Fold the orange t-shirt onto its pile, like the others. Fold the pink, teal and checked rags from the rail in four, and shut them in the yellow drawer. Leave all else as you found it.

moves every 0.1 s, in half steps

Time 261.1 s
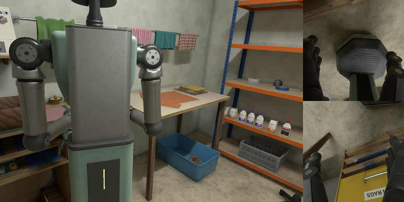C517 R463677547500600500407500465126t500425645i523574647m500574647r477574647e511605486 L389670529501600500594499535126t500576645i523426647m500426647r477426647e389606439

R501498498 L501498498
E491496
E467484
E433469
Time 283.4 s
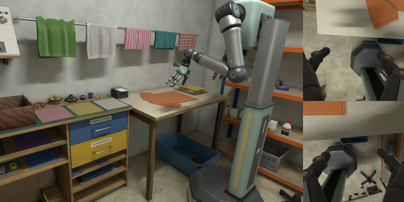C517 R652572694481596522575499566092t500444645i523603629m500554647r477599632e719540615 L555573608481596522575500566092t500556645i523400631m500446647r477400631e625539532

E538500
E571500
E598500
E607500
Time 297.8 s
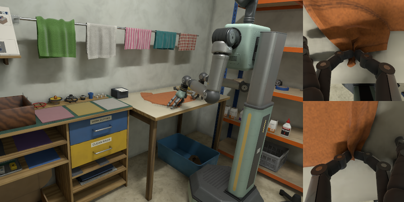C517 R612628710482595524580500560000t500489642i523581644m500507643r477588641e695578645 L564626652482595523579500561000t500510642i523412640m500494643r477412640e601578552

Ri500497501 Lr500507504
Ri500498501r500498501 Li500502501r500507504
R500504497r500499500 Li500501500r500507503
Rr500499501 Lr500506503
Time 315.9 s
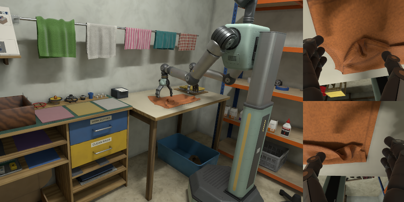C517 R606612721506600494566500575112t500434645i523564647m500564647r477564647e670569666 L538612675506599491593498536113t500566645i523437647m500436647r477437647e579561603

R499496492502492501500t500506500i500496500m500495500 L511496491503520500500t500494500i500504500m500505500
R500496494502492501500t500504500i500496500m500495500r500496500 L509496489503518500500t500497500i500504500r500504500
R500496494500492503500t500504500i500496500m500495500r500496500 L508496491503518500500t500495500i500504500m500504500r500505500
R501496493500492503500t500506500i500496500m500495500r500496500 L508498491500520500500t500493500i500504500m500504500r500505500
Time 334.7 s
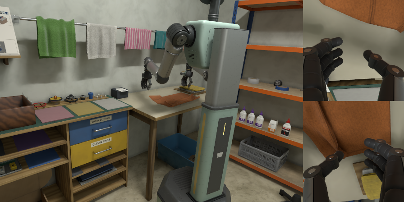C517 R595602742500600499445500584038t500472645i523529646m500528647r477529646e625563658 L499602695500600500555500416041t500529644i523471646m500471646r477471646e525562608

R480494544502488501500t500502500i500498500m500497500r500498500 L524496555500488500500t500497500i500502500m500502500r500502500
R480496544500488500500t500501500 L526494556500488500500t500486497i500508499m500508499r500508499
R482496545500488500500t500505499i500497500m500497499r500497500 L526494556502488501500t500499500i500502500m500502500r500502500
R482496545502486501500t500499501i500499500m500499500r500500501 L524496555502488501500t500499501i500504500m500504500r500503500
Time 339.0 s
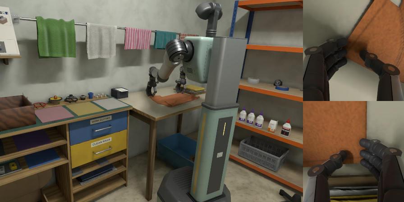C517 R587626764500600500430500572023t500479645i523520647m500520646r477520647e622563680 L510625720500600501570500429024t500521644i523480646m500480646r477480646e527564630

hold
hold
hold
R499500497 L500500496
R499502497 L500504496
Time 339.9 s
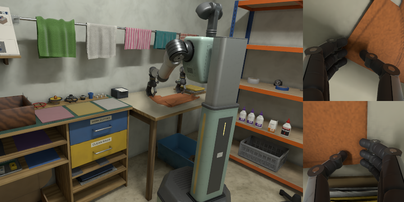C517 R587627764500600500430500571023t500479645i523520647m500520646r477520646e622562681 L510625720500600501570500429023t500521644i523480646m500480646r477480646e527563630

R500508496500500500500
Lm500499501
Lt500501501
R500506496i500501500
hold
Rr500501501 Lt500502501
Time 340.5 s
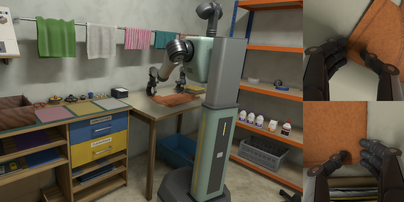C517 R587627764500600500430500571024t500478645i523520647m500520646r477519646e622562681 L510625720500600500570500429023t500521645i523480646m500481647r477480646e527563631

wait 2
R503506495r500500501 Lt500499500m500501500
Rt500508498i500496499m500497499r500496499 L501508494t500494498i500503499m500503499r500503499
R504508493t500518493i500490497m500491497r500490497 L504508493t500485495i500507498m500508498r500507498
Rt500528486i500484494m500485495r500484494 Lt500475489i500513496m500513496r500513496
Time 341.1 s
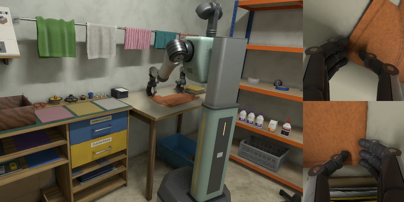C517 R587627764500600501430500571019t500481644i523518646m500519646r477518646e622563681 L510625720500600500570500429019t500519644i523481646m500482646r477482646e527563630

R504504493t500527485i500484494m500485494r500484494 L502506492t500472485i500515495m500515495r500515495
R504502493t500518490m500488496 L502504492t500479489i500513496m500512496r500513496
R504502491t500513493i500493498m500487496r500493498 L502504492m500513496r500509497
R504504493t500510495i500496499m500486496r500497500 L502504492t500487494i500503500m500513497r500503500
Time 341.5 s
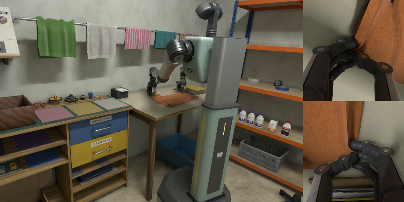C517 R588627763500600500430500571000t500500636i523503641m500514644r477501640e622564680 L511626719500600501570500429000t500503639i523497641m500487644r477498641e528565629

R504506493t500511494i500495499m500484495r500497500 L502506492t500486493i500502500m500515496r500502500
Rt500511495 L502508492t500488494m500515496
R504508491t500512494i500495499m500483495r500496499 L502510492t500485492i500503500m500517495r500503500
Rt500513492i500494498m500482494r500496498 L504510493t500486492r500502500
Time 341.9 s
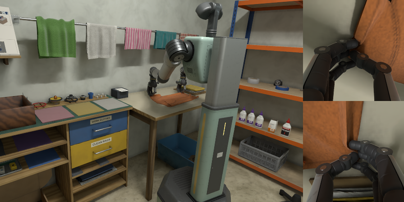C517 R588627763500600501430499571000t500501637i523502641m500514645r477500641e623565679 L511626719500600501570501429000t500502640i523498641m500486645r477500641e528565629

R504508491t500514492m500481493r500495498 L504510491t500483489i500505499m500520494r500504499
R504508491m500480493 Lt500482488i500505498m500522493r500504499
Ri500495498 L502508492t500481488i500505498r500504499
Rt500514491i500495498m500479493r500498500 Lt500481487m500523492r500503499
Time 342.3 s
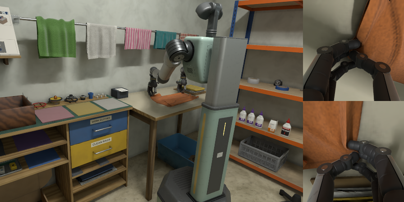C517 R588627762499600501430499571000t500502638i523499641m500515646r477496640e623566679 L512625719500600501570501429000t500500640i523503641m500485646r477504640e528566629

Ri500495498r500498500
Rt500514491i500495498m500478492 Lt500484489i500503499m500524491r500502499
Ri500495498r500498500 Lm500524491
R504508493t500514491m500477492 L501508494
Ri500495498
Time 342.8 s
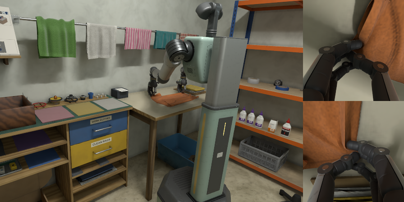C517 R589627762499600501430499571000t500503638i523497641m500515647r477494640e623566679 L512625719500600501570501429000t500495638i523506640m500486647r477507639e528566628

Rr500498499 Lm500525490r500501500
Rt500515490i500495498m500476491 Li500501499
Lt500485490
Lr500501500
Ri500495498m500475490r500499500 Li500501500
R503506495 L502504492t500485489
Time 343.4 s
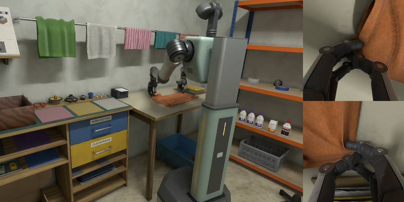C517 R589627762499600501430499571000t500506637i523496641m500515648r477492639e623566679 L512625719500600501570501429000t500495638i523506639m500486648r477508639e528566628

R504500493498500499500r500499500 L504496491500500500500i500502500m500526490r500501500
R504494491500500500500r500499500 L505486489501500503500
R504486491502500501500t500513492i500496498m500475490r500499500 L506476487501500503500t500484488
R504480491t500513491m500474489r500499500 L505470489501500503500t500483488i500502500m500526489r500501500
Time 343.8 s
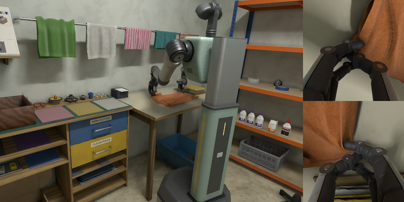C517 R589626761499600501430499571000t500506637i523493641m500515648r477491639e623568677 L513622717498600502570502429000t500496639i523508640m500487648r477509639e529569626

R504478493501500503500t500514491r500498500 L505474489502500501500
R503484495501500503500t500514490i500496498m500473488 L504480493502500501500r500501499
R502488496t500515489r500498499 L503486495t500482487i500502499m500527488r500502499
Ri500496498m500472488r500498499 L500490496
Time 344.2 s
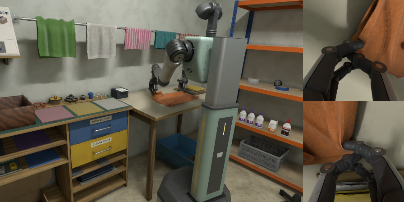C517 R590622761498600502430497571000t500506638i523492640m500515649r477489639e623569676 L514618716497600503570504429000t500495639i523509640m500486649r477510639e529571625

Rt500516489m500471488 L500496496
Ri500496499 Lm500528488
Rt500517488i500495498m500469487r500498500 Lt500482486
Rt500519487i500494498r500497500 Lt500481486i500501500m500529488
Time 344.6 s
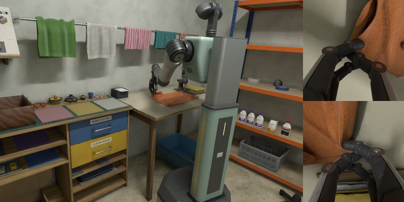C517 R590622761498600502430497571000t500505640i523491640m500516650r477487639e623569676 L514618716498600502570503429000t500495640i523510639m500486649r477511638e529571625

Rm500468486 L499498497502500501500r500501500
Rt500520486i500495498m500467486 Lt500480485i500502500m500530487r500502500
Ri500495497m500466485 Lt500479484m500531486
Li500502499r500502500
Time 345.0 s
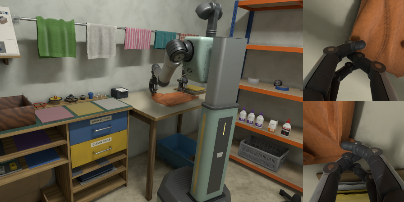C517 R590622761498600502430497571000t500507641i523488640m500517651r477485639e623569676 L514618716497600503570504429000t500495641i523512639m500486650r477512639e529571624

Rt500519485
R499498497502500501500t500517486i500499500m500466484 Lm500532486
Lt500478483i500501500r500501500
hold
Lm500533485
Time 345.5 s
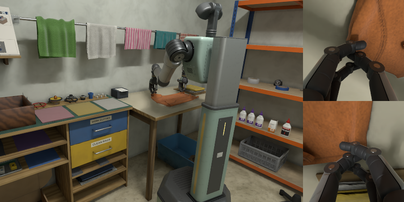C517 R590622761497600502430496571000t500510639i523485639m500517652r477485639e623570676 L514618716497600503570504429000t500496642i523513639m500485651r477514639e529571624

Lt500478482i500501500
hold
Rt500516487m500465484 Lr500501500
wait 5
Rt500514489
Lt500478482
Rt500514489
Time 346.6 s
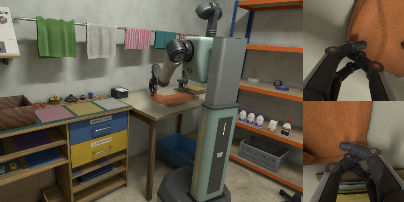C517 R590622761497600502430496571000t500511638i523485639m500519652r477485639e623570676 L514618716497600503570504429000t500496643i523514639m500484651r477515639e529571624

hold
Lm500534485
R502496496 L503494495
R503494495504500502500 L507484490503500504500
L504486491
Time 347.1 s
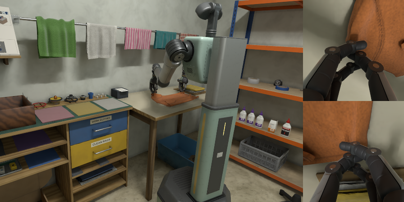C517 R590622761496600504430495571000t500511638i523485639m500519652r477485639e623570675 L515616715496600504570506429000t500495643i523514639m500484651r477515639e529572623

hold
L499498497
hold
hold
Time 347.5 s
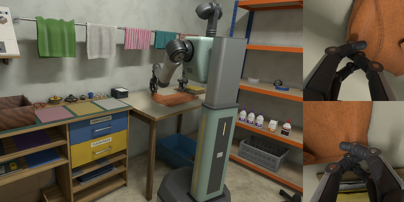C517 R590622761496600504430495571000t500512638i523485639m500519652r477485639e623571674 L515616715496600504570506429000t500495643i523514639m500484651r477515639e529572623

hold
hold
hold
hold
hold
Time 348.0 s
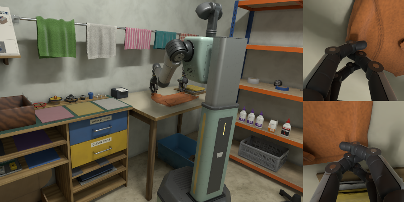C517 R590622761496600504430495571000t500512637i523485639m500519652r477485639e623571674 L515616715496600504570506429000t500495643i523514639m500484651r477515639e529572623

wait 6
Lt500478481
hold
hold
hold
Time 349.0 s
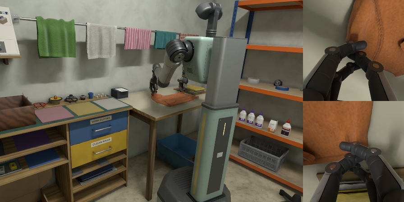C517 R590622761496600504430495571000t500513637i523485639m500519652r477485639e623571674 L515616715496600504570506429000t500496643i523514639m500484651r477515639e529572623

Rt500482508i500519508m500485494r500519508
Rt500512491i500501500m500464484r500500501
Rt500515489i500496498m500464484r500496498
Rt500518487r500490494
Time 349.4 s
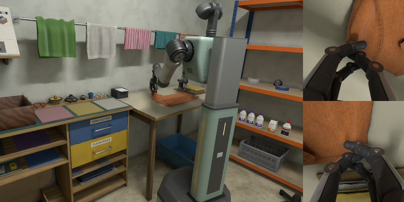C517 R590622761496600504430495571000t500509638i523492642m500517652r477492642e623571674 L515616715496600504570506429000t500495643i523514639m500484651r477515639e529572623

Rt500515489r500495497
hold
hold
R495488502498500499500i500501500r500501500 L494496504498500499500t500479482m500532486
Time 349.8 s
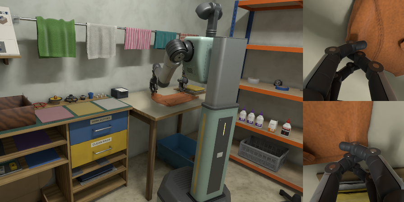C517 R590622761496600504430495571000t500512638i523484638m500519652r477484638e623571674 L515616715496600504570506429000t500495643i523514639m500484651r477515639e529572623

R489480508497500496500t500506496i500505503m500473489r500505503 L489492508497500496500t500486490i500496502m500529488r500495502
R487476512497500496500t500492504i500515507m500480492r500515507 L487490512497500496500t500501498i500486506m500517493r500486506
R488478510497500496500t500487506i500516508m500483494r500516508 L488494510497500496500t500506501i500485507m500514495r500484507
R487476512497500496500t500484506i500516506m500488495r500516506 L488492510497500496500t500511501i500485506m500510495r500484506
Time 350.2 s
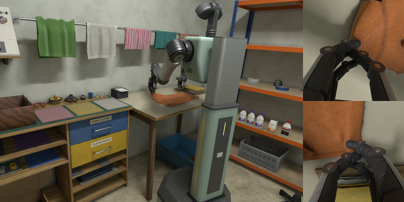C517 R587618764499600501430499571000t500504641i523498645m500514651r477498645e621565679 L512615718498600501570502429000t500501644i523502644m500490650r477502644e528568627

R489478508497500496500t500484505i500513503m500494496r500513503 L488492510497500496500t500515501i500487503m500504495r500487503
R494484504t500484503i500512501m500501497r500513501 L493494505t500514502i500497501m500508496r500497501
Ri500509500m500502497 Lt500501499i500498501m500502499r500498501
Rt500493500 Lt500500499i500496500m500497500r500496500
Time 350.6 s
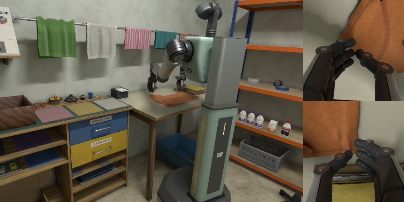C517 R586615765500600500430500571006t500488645i523511647m500512647r477511647e620561682 L511614719500600500570500429000t500512646i523495647m500494646r477494647e527564630

Rt500496500 Lt500502499i500492500m500492501r500492500
hold
Lt500508502i500489503m500491502r500489503
Lt500523506i500475506m500477505r500465506
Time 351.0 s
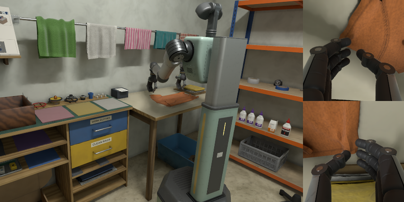C517 R586615765500600500430500571010t500485645i523513647m500513647r477513647e620561682 L511614719500600500570500429014t500517646i523484648m500485648r477483648e527564630

Lt500544505i500436498m500456504r500440499
Lt500552499i500429488m500448499r500426484
Lt500541495i500445483m500459494r500442478
Lt500527493m500477494
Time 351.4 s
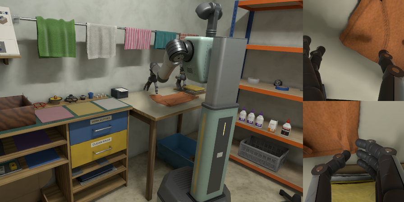C517 R586615765500600500430500571010t500485645i523513647m500513647r477513647e620561682 L511614719500600500570500429109t500562650i523416642m500435650r477412640e527564630

Lt500515495i500487491
Lt500508497i500489492r500494495
Lt500503499
Rt500495502i500508502m500505502r500508502 Li500494496
